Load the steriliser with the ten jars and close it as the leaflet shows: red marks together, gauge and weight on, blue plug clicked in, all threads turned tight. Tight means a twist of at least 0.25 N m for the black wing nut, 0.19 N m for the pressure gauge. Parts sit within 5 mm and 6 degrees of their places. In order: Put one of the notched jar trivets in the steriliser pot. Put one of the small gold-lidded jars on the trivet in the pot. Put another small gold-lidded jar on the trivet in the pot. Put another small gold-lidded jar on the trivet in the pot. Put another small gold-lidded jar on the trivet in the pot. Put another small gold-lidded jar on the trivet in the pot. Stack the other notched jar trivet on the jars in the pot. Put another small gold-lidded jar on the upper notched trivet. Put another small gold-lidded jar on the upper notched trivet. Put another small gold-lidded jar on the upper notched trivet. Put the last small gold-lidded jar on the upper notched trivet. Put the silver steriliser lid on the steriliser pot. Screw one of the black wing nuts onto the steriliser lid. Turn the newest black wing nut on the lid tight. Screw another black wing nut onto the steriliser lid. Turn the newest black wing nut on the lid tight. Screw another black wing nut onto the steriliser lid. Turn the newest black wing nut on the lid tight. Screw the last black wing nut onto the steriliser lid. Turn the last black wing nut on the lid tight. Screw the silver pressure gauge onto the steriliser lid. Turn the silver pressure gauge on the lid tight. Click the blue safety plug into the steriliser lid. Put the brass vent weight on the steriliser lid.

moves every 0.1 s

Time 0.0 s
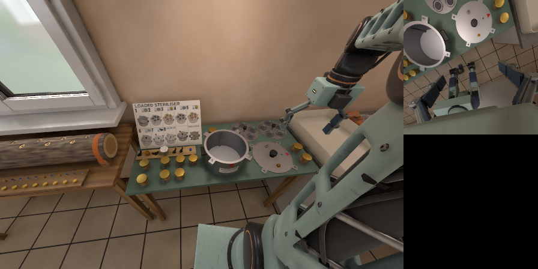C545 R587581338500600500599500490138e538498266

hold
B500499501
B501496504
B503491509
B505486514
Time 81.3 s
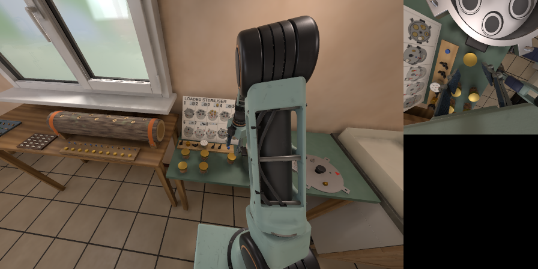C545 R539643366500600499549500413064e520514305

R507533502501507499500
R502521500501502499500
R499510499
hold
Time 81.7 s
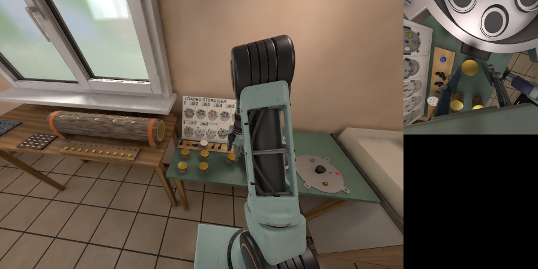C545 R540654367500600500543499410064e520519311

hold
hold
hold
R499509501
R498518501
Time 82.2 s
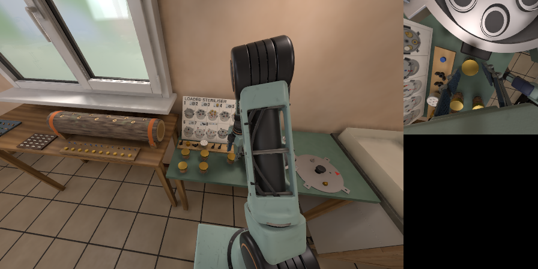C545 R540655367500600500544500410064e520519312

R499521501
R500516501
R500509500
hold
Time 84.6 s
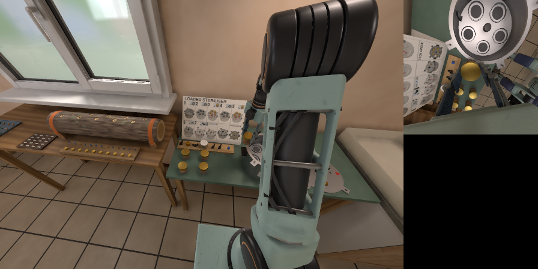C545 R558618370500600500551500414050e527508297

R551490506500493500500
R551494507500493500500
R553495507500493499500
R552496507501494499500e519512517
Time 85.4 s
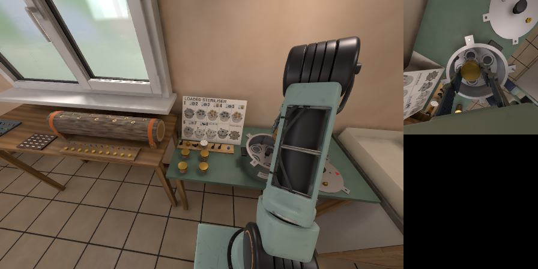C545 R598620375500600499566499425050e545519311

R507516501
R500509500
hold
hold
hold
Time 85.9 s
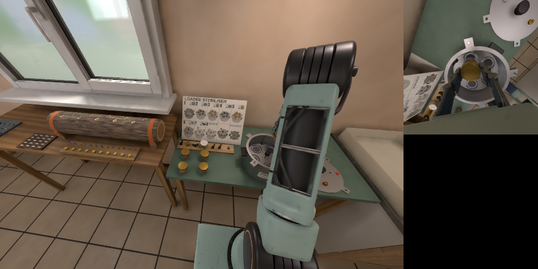C545 R599623375500600500566499425050e546521313

hold
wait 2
R500509501
R500519501
R500530501
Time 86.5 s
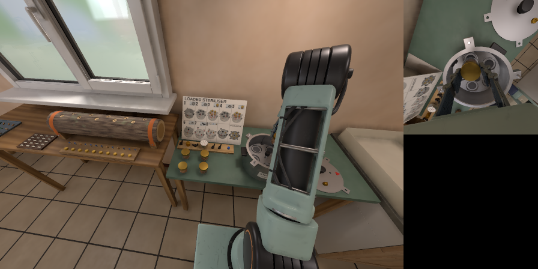C545 R599629375500600499566499425050e547522314

R500535500
R500532500
R500524501501499500500
R500516500
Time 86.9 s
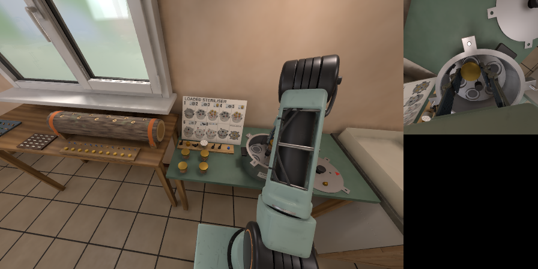C545 R599642376500600500566500425050e549527318

R500510499
hold
R500501500
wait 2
R500500500500500500514
hold
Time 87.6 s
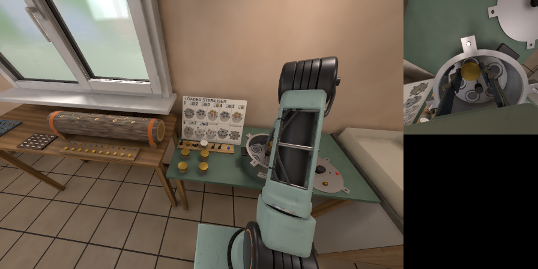C545 R599644376500600500566500425050e549528319

hold
hold
hold
hold
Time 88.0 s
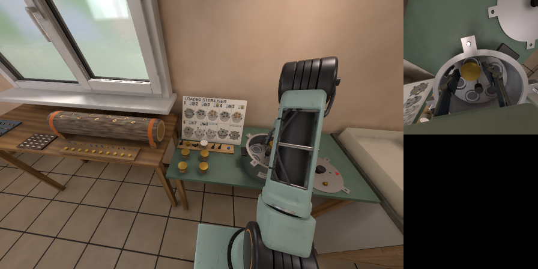C545 R599644376500600500566500425064e549528319

hold
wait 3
R500489500
R499476500
R492463500500499500500
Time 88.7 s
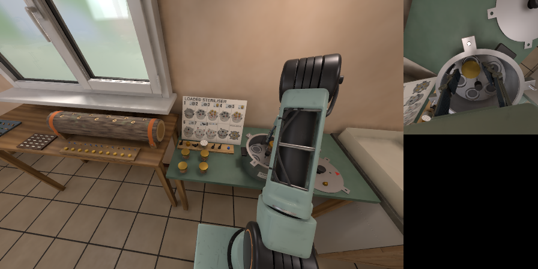C545 R599639375500600500566500425064e549526317

R484458500500497500500
R468468499500493500500
R454484499499490500500
R446497500499489500500
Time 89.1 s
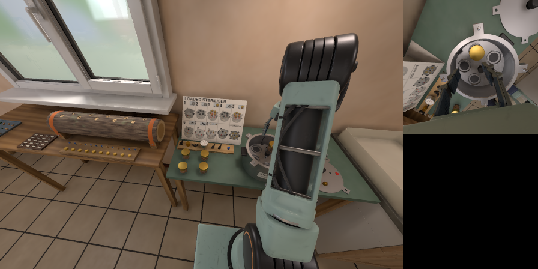C545 R586625375500600500573500432064e541517310

R446503500499489500500
R446505499499489500500
R445505499500489501500
R445504499500489501500e479495492
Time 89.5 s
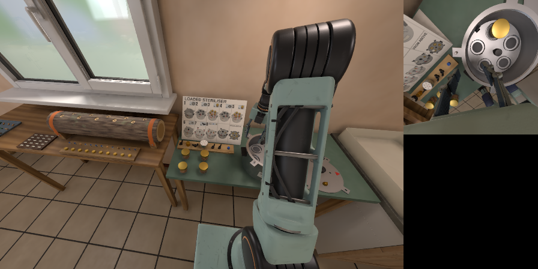C545 R562627375501600500583500445064e532513305

R446504500500488500500
R445505499499488500500
R446505499500489501500
R446505499500489501500
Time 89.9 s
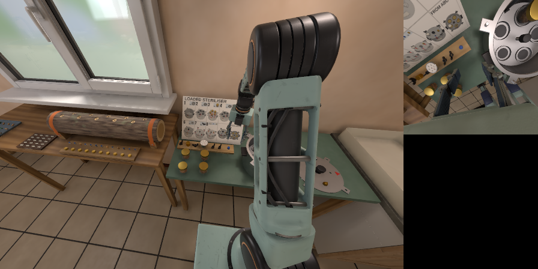C545 R538629374501600500592500461064e523511302

R446504500500489500500
R446506500500489500500
R447509499500489501500
R451518499500490501500
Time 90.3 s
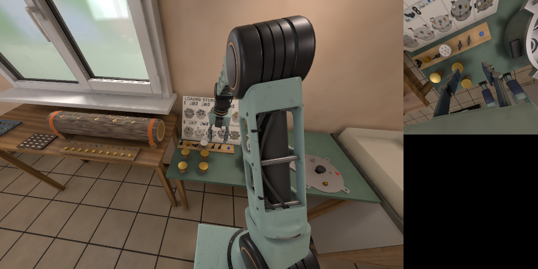C545 R514632374501600500597499477064e515512301

R458529500500491500500
R469539500500493500500
R482542500
R492534500500499501500
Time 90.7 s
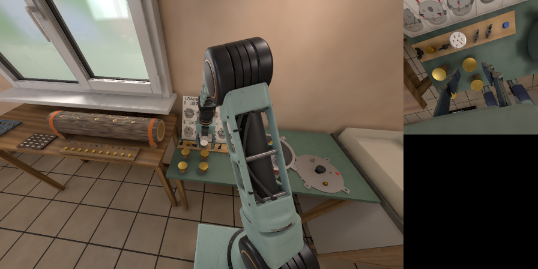C545 R500647374501600500599499487064e508520309

R498521500
R501509500
R501503499
hold
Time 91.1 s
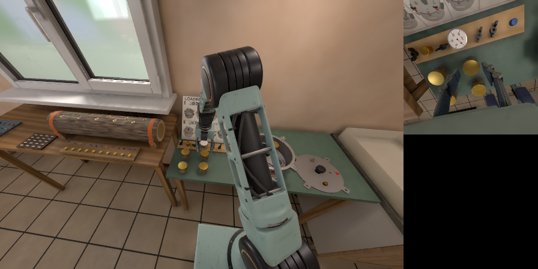C545 R499653374501600500599499487064e507522311

hold
hold
R500506499
R500512497
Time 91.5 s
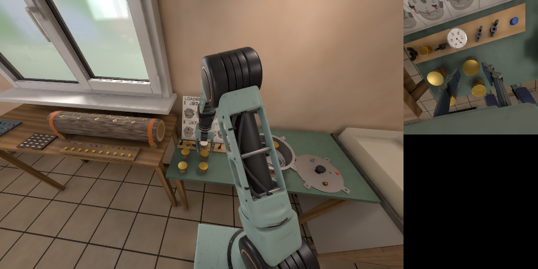C545 R499655373500600500599499487064e507523312

R501516498
R501516500
R500514500
R500509500
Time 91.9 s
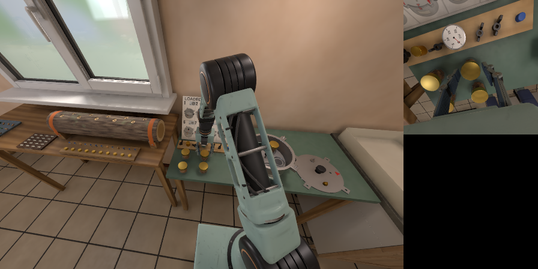C545 R500661373501600500599499487064e507526315

R500505500
hold
hold
R500499500500500500477
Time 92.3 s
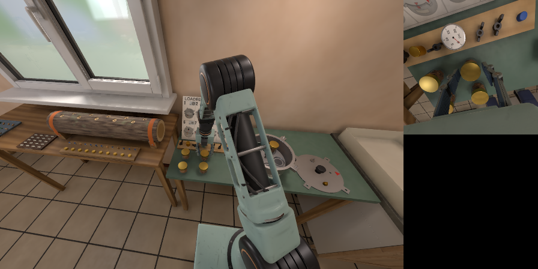C545 R500662373501600500599499487064e507527315

hold
R500500500
hold
hold
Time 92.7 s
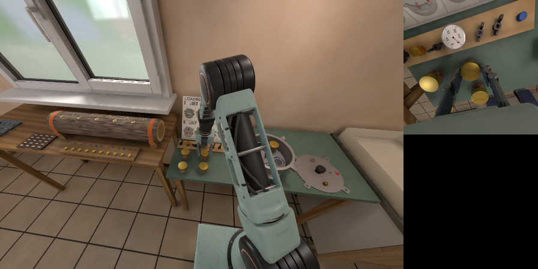C545 R500662373501600500599499487051e507526315

hold
hold
hold
R500490500
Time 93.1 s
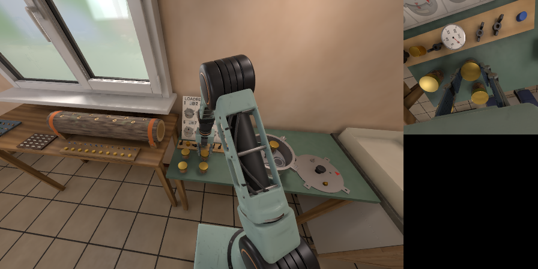C545 R500662373501600499599499487050e507526315

R501478499
R504464498
R508455497
R516453495
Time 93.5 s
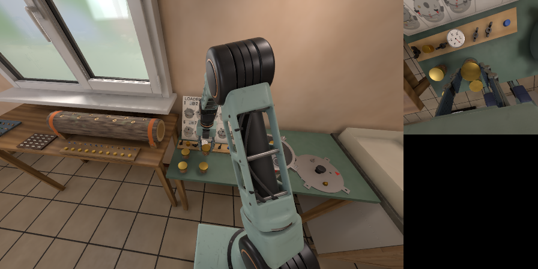C545 R502645372500600500599500487050e510519308

R524456492e514477475
R533463490e516480476
R538470488
R543477486
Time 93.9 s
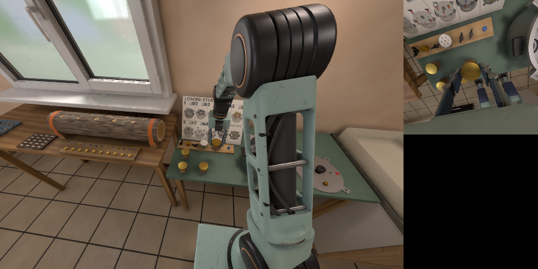C545 R517630367500600500599500487050e517509297

R546482485
R548485485500499500500
R548487485
R548487484
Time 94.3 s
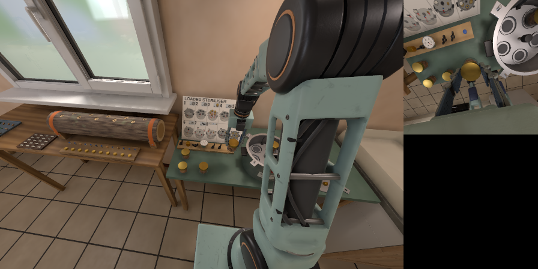C545 R538623361499600500599501488050e526504289

R547487484
R547486485
R547487485
R548487484
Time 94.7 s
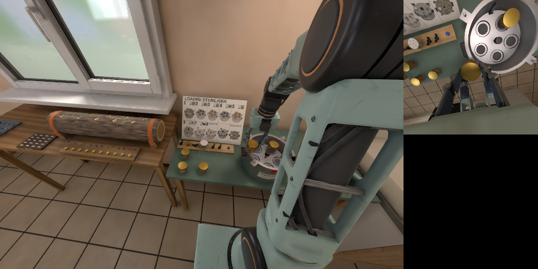C545 R559618354499600500599501488050e532502284

R548487484
R547488485
R546493486
R539508488
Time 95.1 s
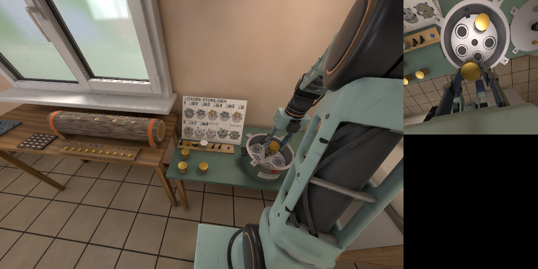C545 R580614347499600500599501488050e538501282

R528523491
R515525495
R505517498
R500508500
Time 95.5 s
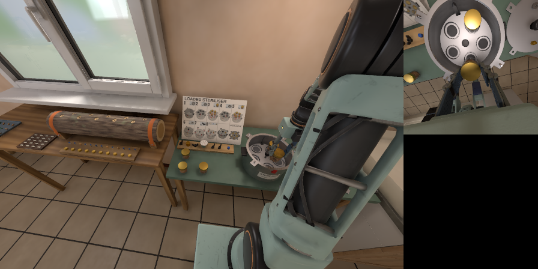C545 R585623345500600500599500488050e541504288

hold
hold
hold
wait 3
R500508499
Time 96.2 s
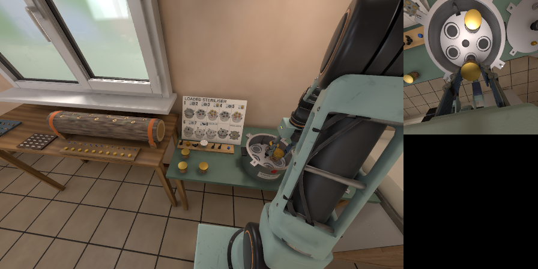C545 R585623345500600500599500488050e541504288

R500519499
R500530500
R500535500e503511522
R500531499
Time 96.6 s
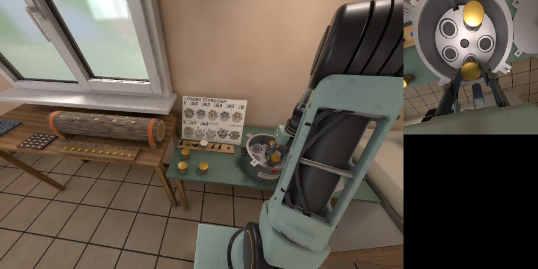C545 R585635345500600500599500488050e542507295

R500524499
R500515500
R500509500
R500504500
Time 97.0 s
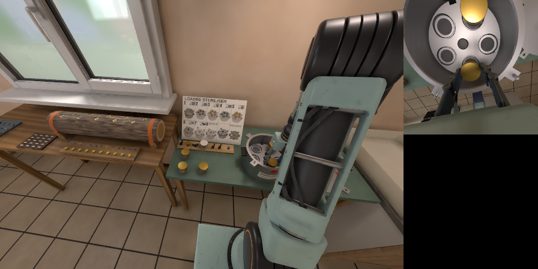C545 R585643345500600500599500488050e544510300

hold
hold
R500500500500500500513
hold
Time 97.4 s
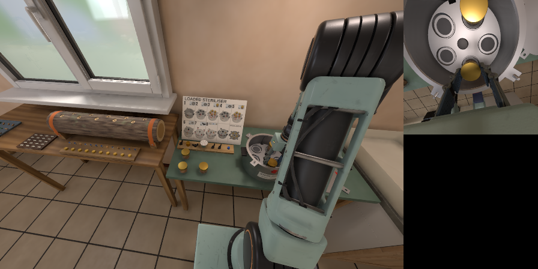C545 R585644345500600500599500488053e544510300

hold
hold
hold
hold
R500490500
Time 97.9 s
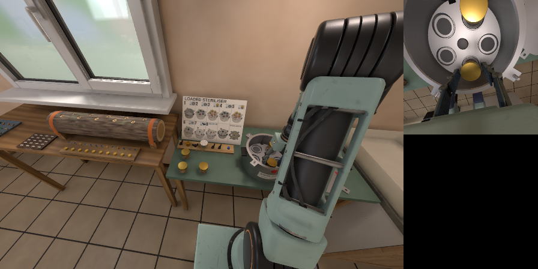C545 R585643345500600500599500488064e544510300

R499478500
R495466500500499500500
R488460501500498500500
R474467502500496500500
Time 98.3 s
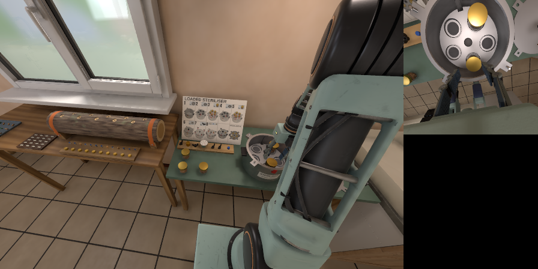C545 R581628346500600501599500490064e540505291

R460479502499494500500
R451491503499493500500
R449500504499492500500
R450503503500492500500
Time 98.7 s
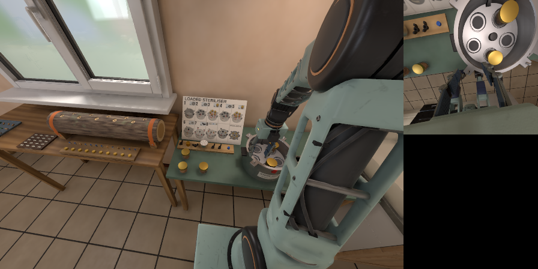C545 R560625347501600500600499501064e534502283

R449503503500493501500
R450503503500493501500
R450503504500492501500
R449503504500492501500
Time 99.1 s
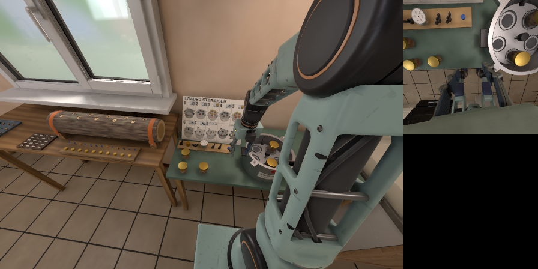C545 R538626348501600500599499513064e529501280

R449503503500492500500
R449504503500492500500
R449505503500493501500
R452510504500493501500
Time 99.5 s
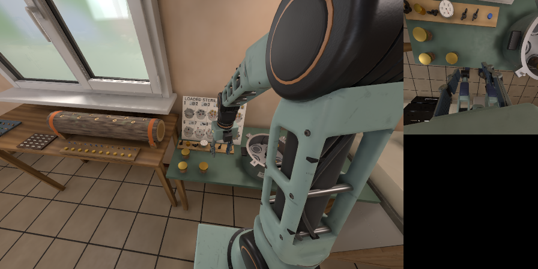C545 R516628350501600500597499524064e524502282

R454516504500493501500
R460527503500494501500
R468536502500495501500
R479541501500497501500e480517526
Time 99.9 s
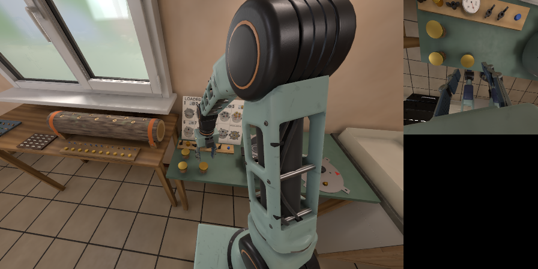C545 R499641351501600499595499532064e516507291

R489540501
R496531500
R500519500
R501509500
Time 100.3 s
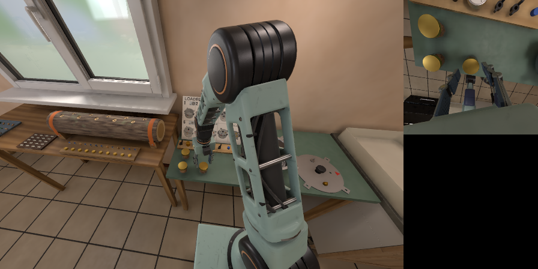C545 R498653351501600500595500533064e510512300

hold
R500500500500499500500
hold
hold
